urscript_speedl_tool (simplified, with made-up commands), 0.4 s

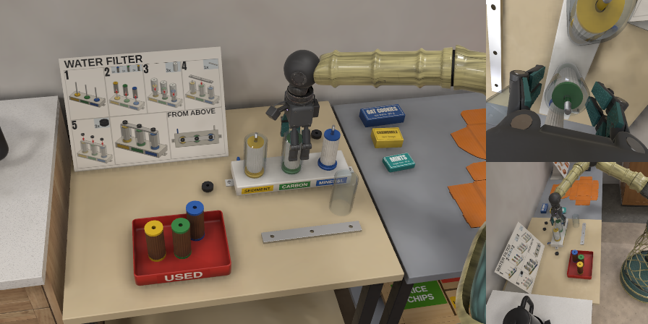R 155 1010 1113, 0 100 0, -17 0 99, 83. Camera 1132, 2 70 72, 100 -2 0

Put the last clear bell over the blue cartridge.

speedl(in_tool([-0.005, -0.007, -0.175, 0.00, 0.00, 0.00]), a=5)
rq_move(65)
